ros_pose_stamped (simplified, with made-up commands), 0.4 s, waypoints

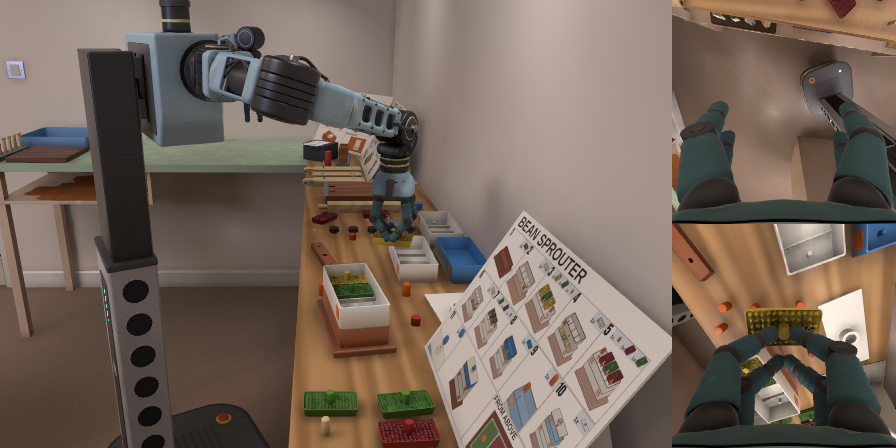R 362 -416 150, 1 0 -100, 71 -70 1, 8, tips 19 -12 131, 19 12 131, -19 6 131, -19 -6 131. L 342 308 302, 0 0 -100, -34 -94 0, 112, tips 19 66 131, 19 -66 131, -19 -66 131, -19 66 131. Base. Camera -278 -1313 543, 46 82 -32, 87 -49 1
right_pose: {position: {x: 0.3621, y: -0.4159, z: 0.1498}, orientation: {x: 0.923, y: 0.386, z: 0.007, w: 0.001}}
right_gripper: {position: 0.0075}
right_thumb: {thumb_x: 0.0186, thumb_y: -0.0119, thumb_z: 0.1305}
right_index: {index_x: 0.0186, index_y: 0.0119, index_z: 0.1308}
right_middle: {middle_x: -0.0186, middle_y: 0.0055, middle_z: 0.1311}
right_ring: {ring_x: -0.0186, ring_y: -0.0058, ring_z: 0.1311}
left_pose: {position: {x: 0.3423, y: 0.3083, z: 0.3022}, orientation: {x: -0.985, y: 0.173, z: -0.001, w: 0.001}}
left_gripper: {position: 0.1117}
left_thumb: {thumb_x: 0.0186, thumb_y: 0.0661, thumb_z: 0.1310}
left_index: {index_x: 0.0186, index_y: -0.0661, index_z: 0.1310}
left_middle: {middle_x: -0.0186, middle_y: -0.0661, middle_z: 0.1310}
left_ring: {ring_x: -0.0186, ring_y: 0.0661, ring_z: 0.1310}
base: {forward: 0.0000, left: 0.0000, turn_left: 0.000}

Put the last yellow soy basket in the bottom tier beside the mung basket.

right_pose: {position: {x: 0.2282, y: -0.5222, z: 0.1597}, orientation: {x: 0.836, y: 0.548, z: 0.001, w: 0.001}}
right_gripper: {position: 0.0000}
right_thumb: {thumb_x: 0.0186, thumb_y: -0.0060, thumb_z: 0.1285}
right_index: {index_x: 0.0186, index_y: 0.0020, index_z: 0.1266}
right_middle: {middle_x: -0.0186, middle_y: -0.0055, middle_z: 0.1257}
right_ring: {ring_x: -0.0186, ring_y: 0.0054, ring_z: 0.1254}
left_pose: {position: {x: 0.3423, y: 0.3084, z: 0.3023}, orientation: {x: -0.985, y: 0.173, z: -0.001, w: 0.001}}
left_index: {index_x: 0.0186, index_y: -0.0662, index_z: 0.1310}
left_middle: {middle_x: -0.0186, middle_y: -0.0662, middle_z: 0.1310}
base: {forward: 0.0000, left: -0.0001, turn_left: 0.000}
